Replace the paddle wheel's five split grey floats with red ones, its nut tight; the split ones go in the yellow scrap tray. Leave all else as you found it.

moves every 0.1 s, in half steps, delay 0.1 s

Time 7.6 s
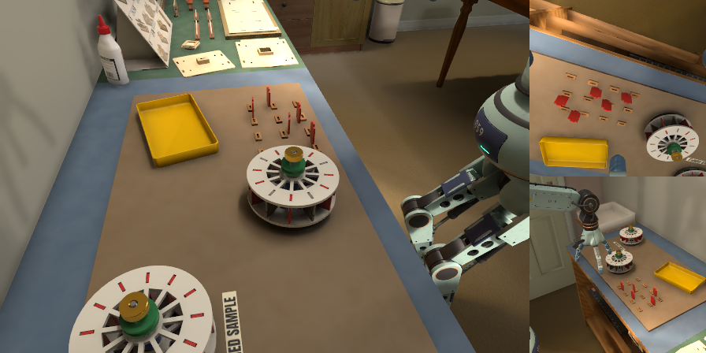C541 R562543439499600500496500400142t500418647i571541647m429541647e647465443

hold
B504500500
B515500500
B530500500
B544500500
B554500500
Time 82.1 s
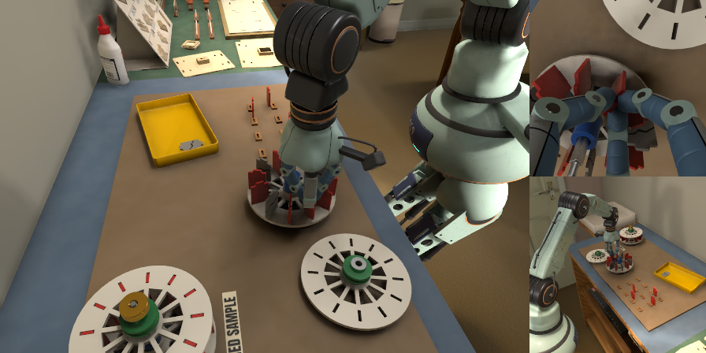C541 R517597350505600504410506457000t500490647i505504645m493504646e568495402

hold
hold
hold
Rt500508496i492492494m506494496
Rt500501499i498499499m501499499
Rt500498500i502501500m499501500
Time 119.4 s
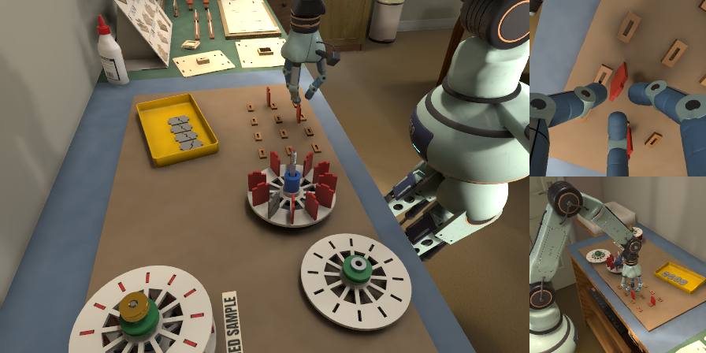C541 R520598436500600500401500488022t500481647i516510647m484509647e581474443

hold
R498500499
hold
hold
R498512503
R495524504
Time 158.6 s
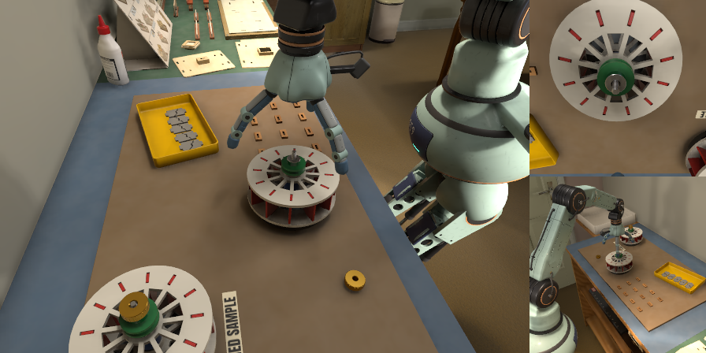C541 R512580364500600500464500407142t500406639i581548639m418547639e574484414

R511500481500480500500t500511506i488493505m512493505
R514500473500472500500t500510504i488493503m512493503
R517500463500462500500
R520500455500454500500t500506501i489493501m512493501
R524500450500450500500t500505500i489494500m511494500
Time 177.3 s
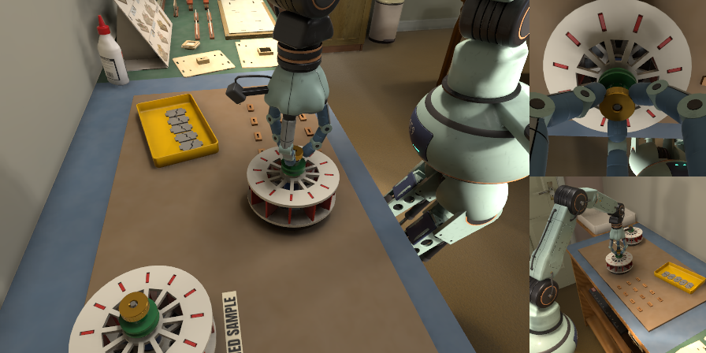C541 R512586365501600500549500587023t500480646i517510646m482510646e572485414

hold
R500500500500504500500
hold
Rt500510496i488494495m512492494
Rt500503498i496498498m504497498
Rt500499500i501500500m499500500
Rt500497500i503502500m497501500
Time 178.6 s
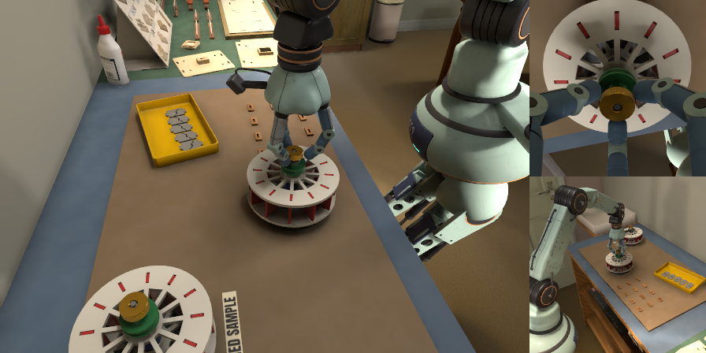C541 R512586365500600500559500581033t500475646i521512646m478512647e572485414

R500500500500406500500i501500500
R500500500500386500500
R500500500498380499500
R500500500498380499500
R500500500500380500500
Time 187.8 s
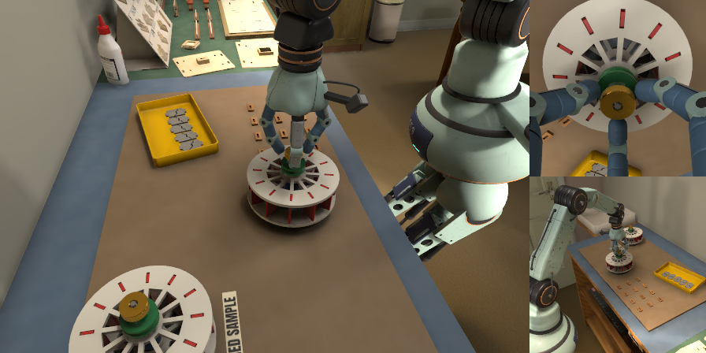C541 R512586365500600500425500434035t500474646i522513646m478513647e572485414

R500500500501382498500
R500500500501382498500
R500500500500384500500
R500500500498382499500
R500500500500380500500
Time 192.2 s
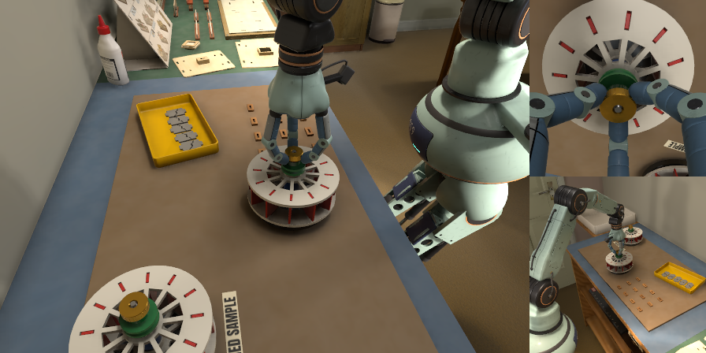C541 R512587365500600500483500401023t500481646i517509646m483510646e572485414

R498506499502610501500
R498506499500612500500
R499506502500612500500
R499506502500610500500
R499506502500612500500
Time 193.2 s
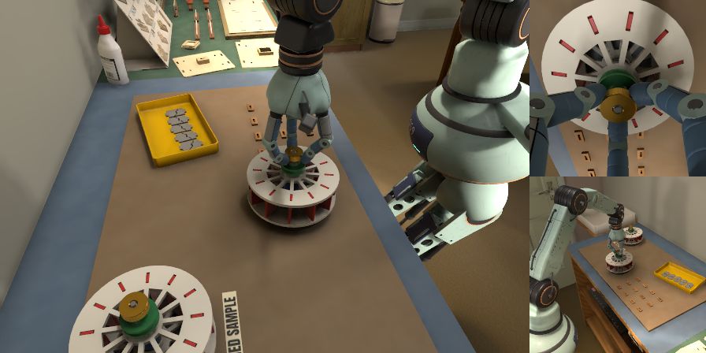C541 R512587365500600500421500562023t500481646i517510646m483510646e572485414

R499506502500612500500
R499504502502612501500
R499506502502612501500
R499506502500612500500
R499506502500610500500
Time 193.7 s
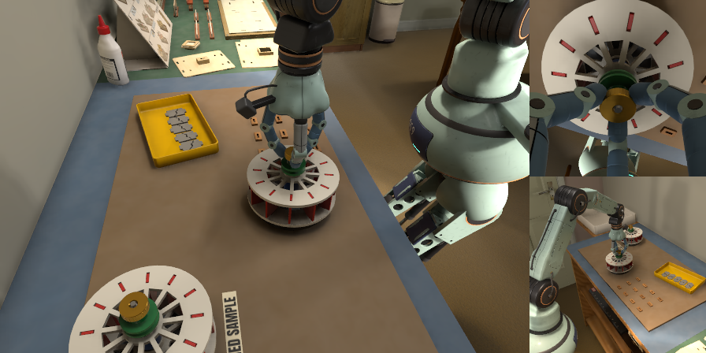C541 R512587365500600500513500599023t500481646i517510646m483510646e572485414

R499506502500588500500
R500506500500544500500
hold
hold
R500500500t500516492i480490489m519487489
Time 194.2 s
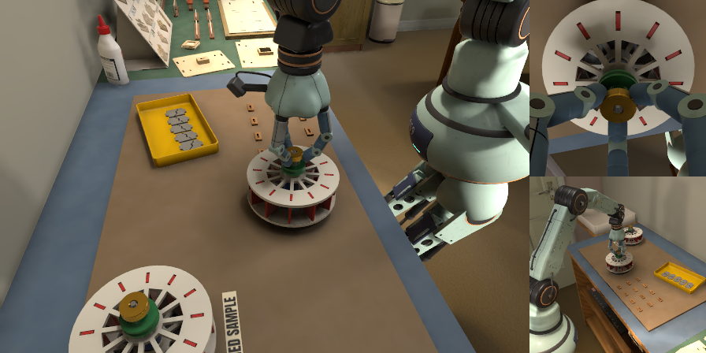C541 R512587365500600499559500581023t500481646i517510646m483510646e572485414

Rt500505498i493497497m507495497
Rt500499500i501500500m499500500
Rt500497500i502501500m498502500
Rt500496500i503502500m497502500
hold
hold
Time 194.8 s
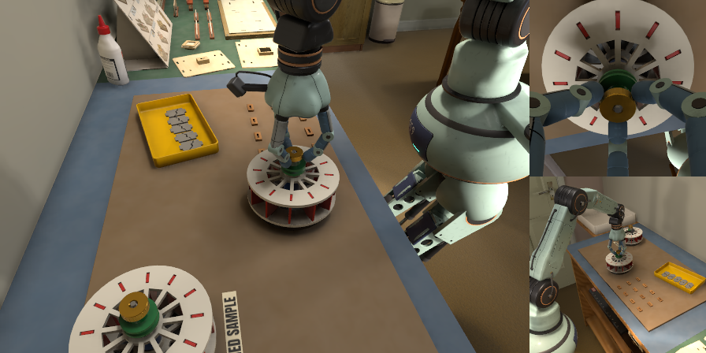C541 R512587365500600500559500581031t500476646i520512646m479512646e572485414

Rt500499500i501501500m499501500
R500500500500492500500t500499500i501501500m499501500
R500502500500450500500t500499500i501501500
R500504500500406500500t500499500m499500500
R500502500500386500500m499500500
R500500500500382500500i501500500
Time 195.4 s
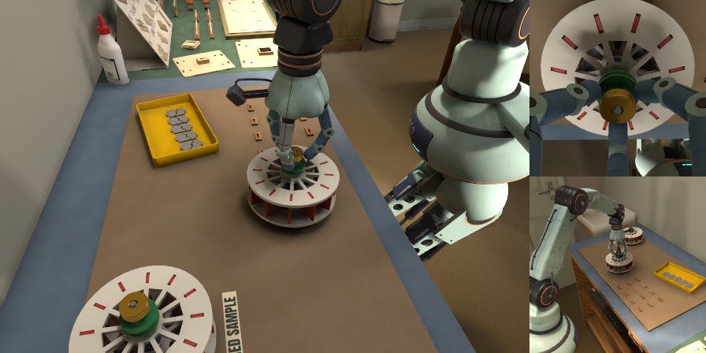C541 R512588365500600500516500599034t500475646i522513646m478513646e572486414

R500498500500382500500
R500498500500382500500
R500498500501380498500
R500500500501382498500
R500500500498384499500
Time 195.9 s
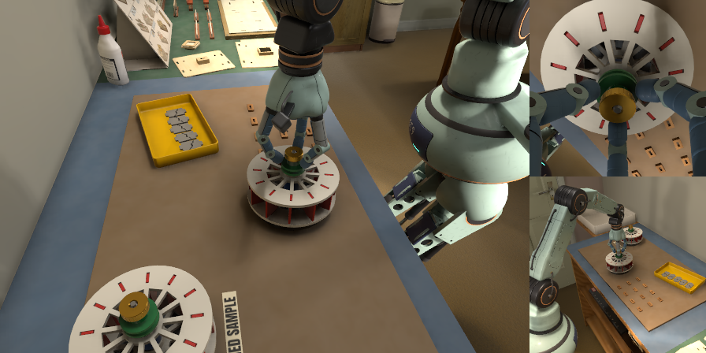C541 R512587365500600501418500557035t500475646i522513646m478513646e572486413

R500500500498384499500
R499498502500380500500
R500498500500380500500
R500498500501382498500
R500500500501384498500
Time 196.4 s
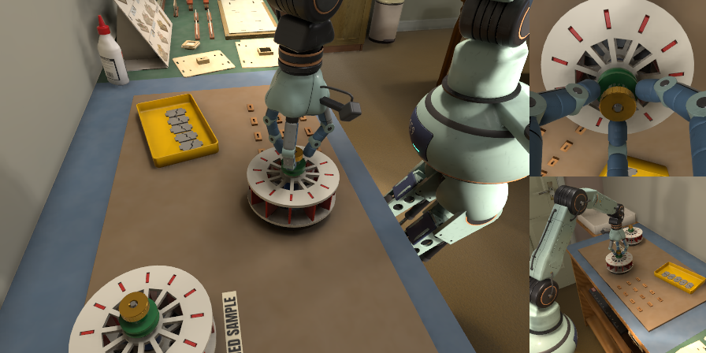C541 R512587365500600500412500452035t500475646i522513646m478513646e572485414

R500500500500382500500
R500500500498382499500
R500498500501382498500
R500498500501382498500
R500500500500382500500
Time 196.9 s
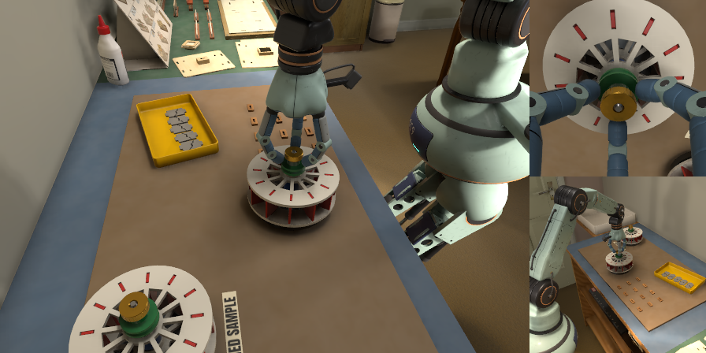C541 R512587365500600500504500400035t500475646i522513646m478513646e572485414

R500500500498380499500
R500498500500382500500
R500498500500382500500
R500500500500382500500
R500500500500380500500
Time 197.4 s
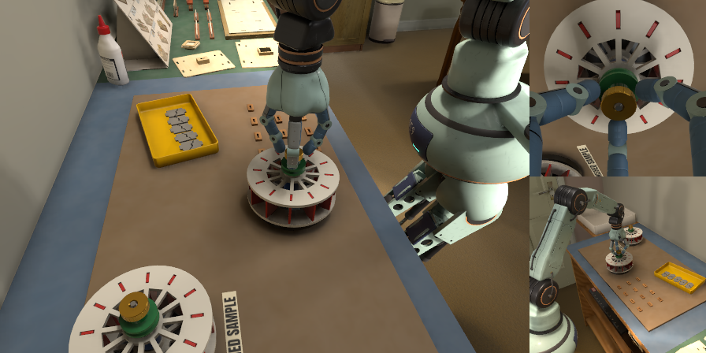C541 R512586365500600500592500460035t500475646i522513646m478513646e572485414

R500498500501382498500
R500498500501390498500
R500500500498430499500
hold
hold
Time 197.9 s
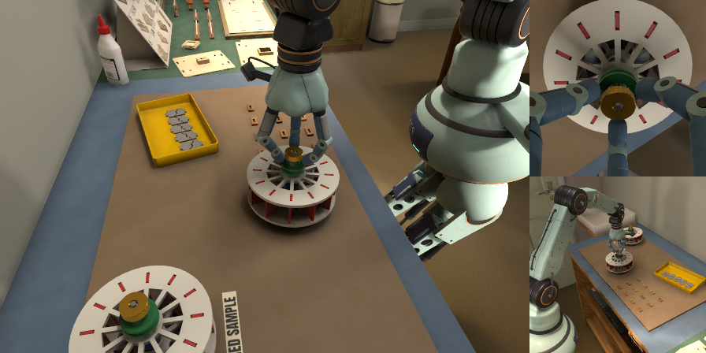C541 R512586365500600500590500544035t500475646i522513646m478513646e572485414

hold
Rt500504500i497498500m504498500
hold
Rt500504500i497498500m504498500
Rt500504500i496498500m504498500
Rt500504500m500501500
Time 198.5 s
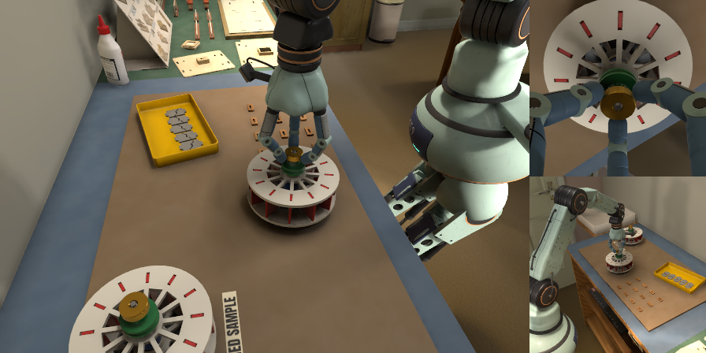C541 R512586365500600499590500543027t500479647i519511646m481511647e572485414

R500502500t500499500i496498500m499500500
R500506500t500507497i491495496m510494495
R502508501t500513494i484491491m519489490
Rt500517492i480488488m523487487
R500504500t500519491i479488487m524487486
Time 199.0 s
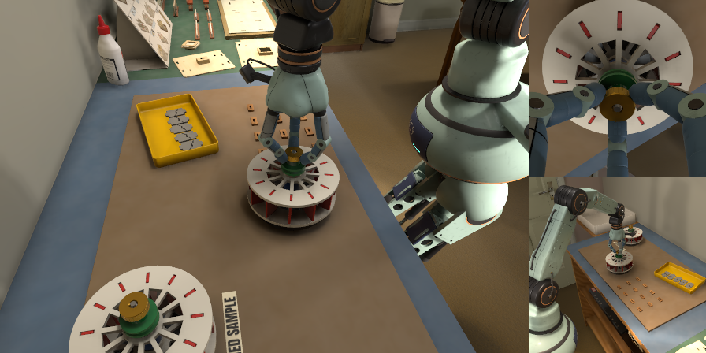C541 R512587365500600499590500543023t500480646i517509645m482510646e572485414

Rt500520489i477487485m526486484
R500504500
R500506500
hold
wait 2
R500506500502524501500
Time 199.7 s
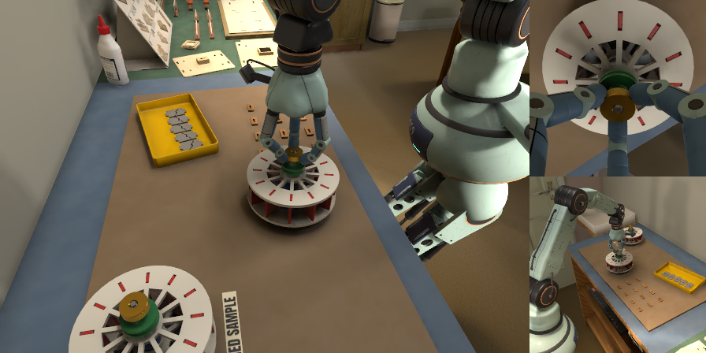C541 R512587365500600499590500543023t500481645i517510645m483510646e572485414

R500506500502568501500
R500506500500600500500
R500506500500608500500
R500506500500610500500t500519490i476487485m524484484
R500506500500612500500
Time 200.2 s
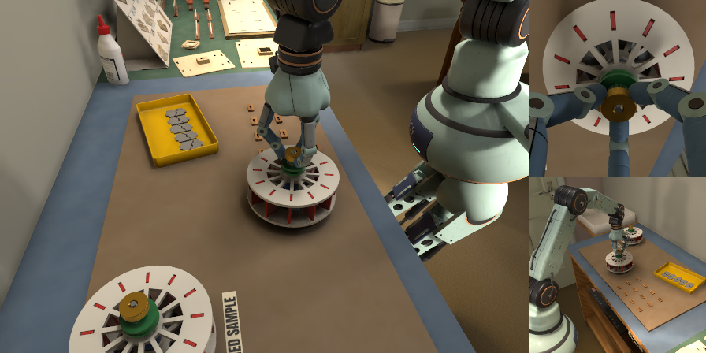C541 R512587365500600500592500461023t500481645i518509645m484511645e572485414

R500506500500610500500
R500506500500610500500
R500506500502612501500
R500506500502610501500i475488485m523483485
R500506500500612500500
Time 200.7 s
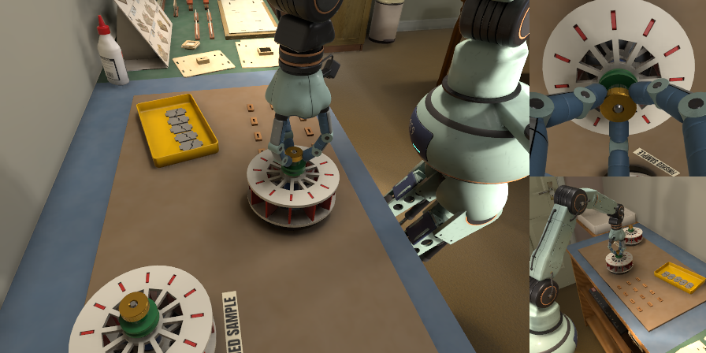C541 R512587365499600500514500401023t500481645i518509645m483511645e572485414

R500506500500610500500
R498506499500612500500
R498506499500614500500
R498506499500610500500
R500506500500610500500
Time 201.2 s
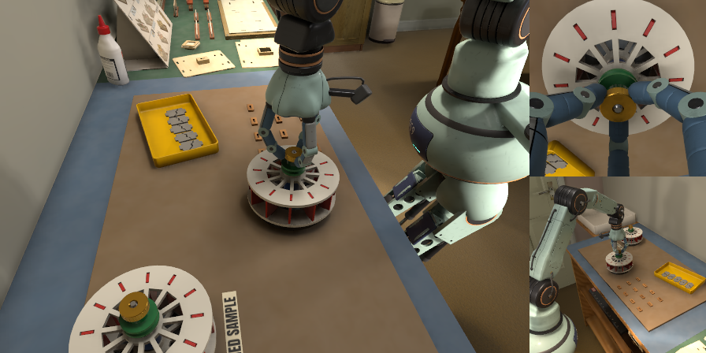C541 R512587365500600500416500445023t500481645i518508645m484511645e572485414

R500506500500612500500i474490485m521482485
R500506500500612500500
R498506499502612501500
R498506499502614501500i473491484m521481485
R500506500500594500500
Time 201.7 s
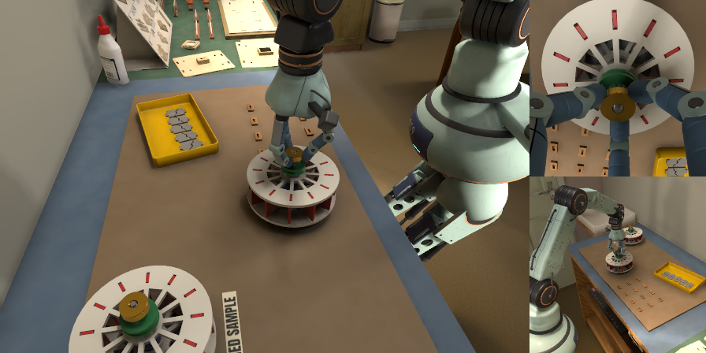C541 R512587365500600500406500535023t500481645i518508645m484511645e572485413

R499506502500564500500
R497506500500546500500
R498500499500482500500i472492484m520480485
hold
R500502500
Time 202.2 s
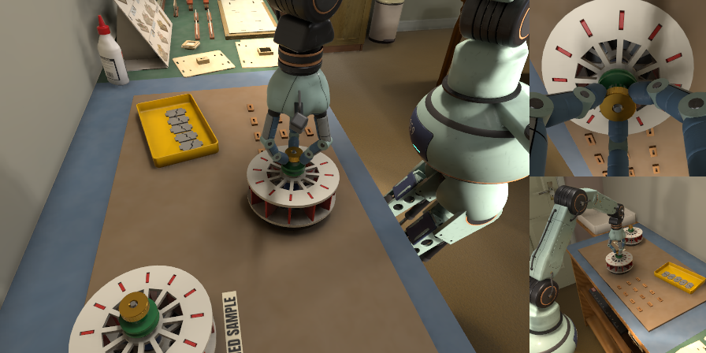C541 R512587365500600500413500550023t500481645i516510645m482509646e572485414

Ri475490485m523483484
hold
R500504500500508500500
R500506500500524500500
R500506500500534500500
R500506500500538500500
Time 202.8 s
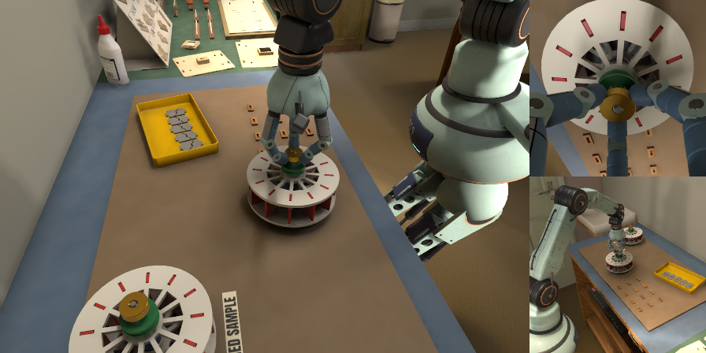C541 R512587365500600500419500559023t500481645i517509645m483510646e572485414

R500506500500540500500
R500506500500540500500m520480485
R500506500500532500500
hold
hold
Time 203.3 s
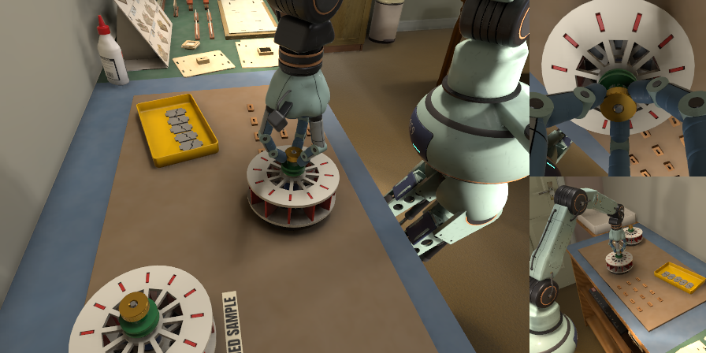C541 R512587365500600500440500580023t500481645i518508645m484511645e572485414

Ri472493485m519478485
hold
R500500500500500500500t500510496i485495494m511490494
Rt500501500i500499500m501500500
Rt500498500i502501500m498501500
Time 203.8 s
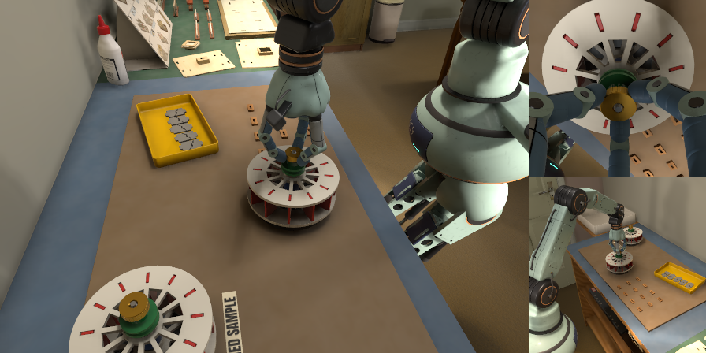C541 R512587365500600500440500580025t500480646i520507646m484513646e572485414

Rt500496500i503502500m496501500
Rt500489500i508507500m489504500
Rt500477500i518514500m479510500
Rt500481501i515512501m482508501
Rt500489500
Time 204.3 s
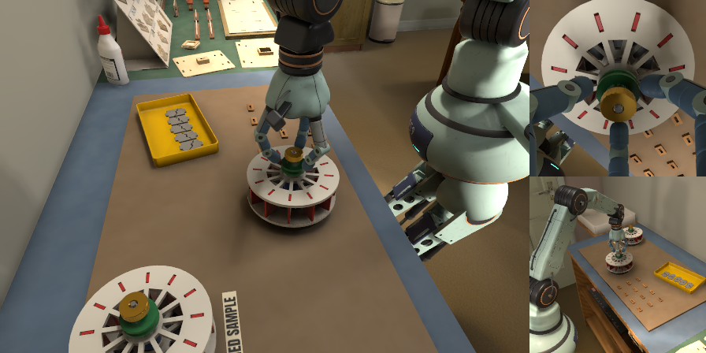C541 R512587365500600500440500580062t500460646i534519646m467520646e572485414

Ri503503500
hold
R498494499500502500500
R498482499
R503458502
R510428507
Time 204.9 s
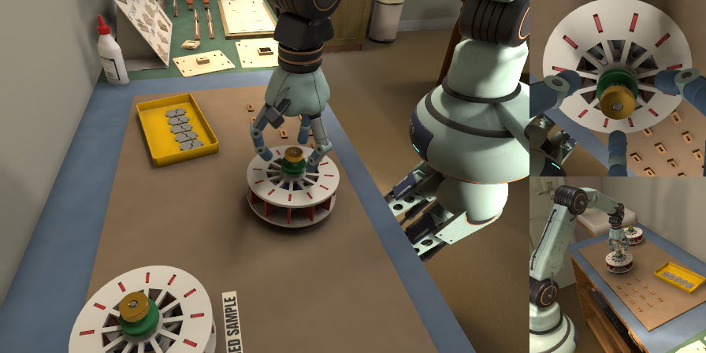C541 R512584365500600500441500581069t500457646i537521646m463521647e573484415

R529414521
R556422538
R576442552
R584462558
R574478551
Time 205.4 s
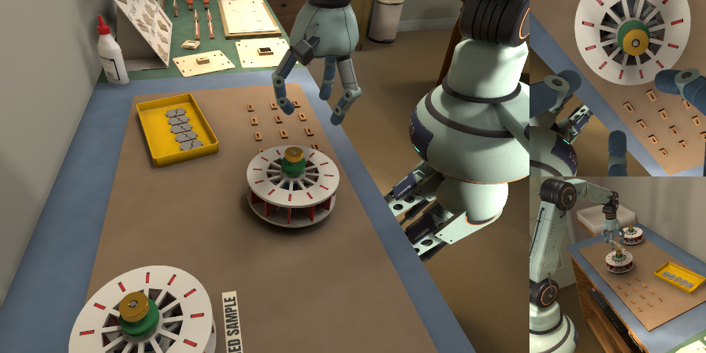C541 R525566374499600499441500581069t500457646i537522646m463521647e590471428

R549488535
R524494518
R510498507
hold
hold
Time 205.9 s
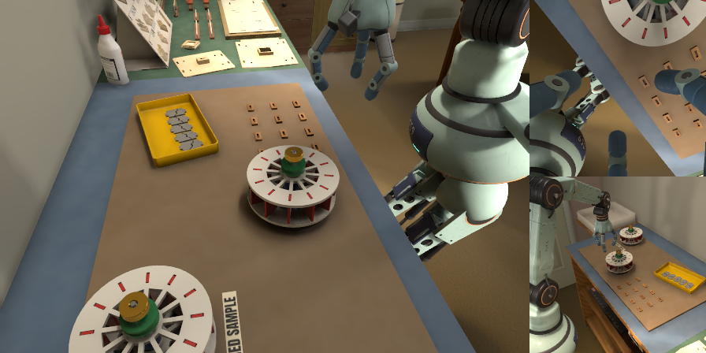C541 R534563381500600500441500581069t500457646i537522646m463521647e596468433

hold
hold
hold
hold
hold
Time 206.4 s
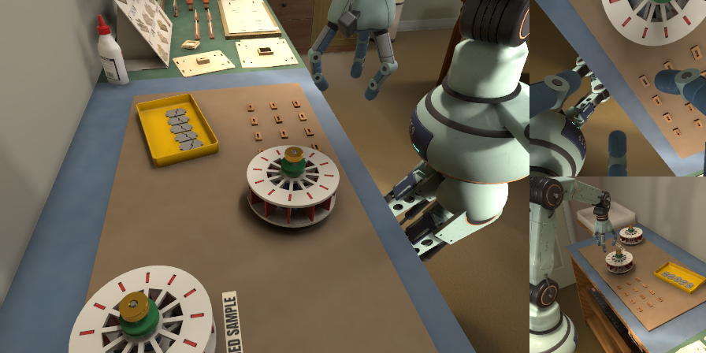C541 R534563381500600500441500581069t500457646i537522646m463521647e596468432

hold
hold
hold
hold
hold
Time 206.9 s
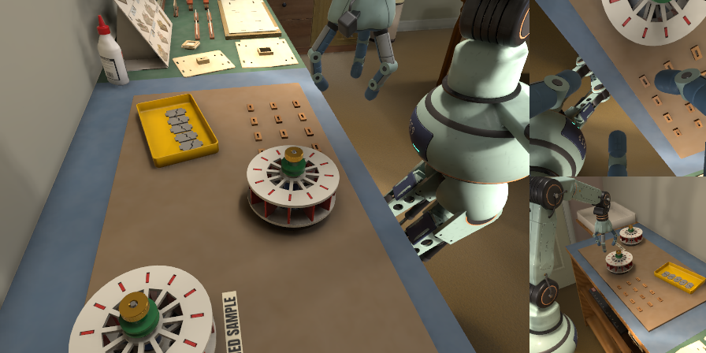C541 R534563381500600500441500581069t500457646i537522646m463521647e596468432

done
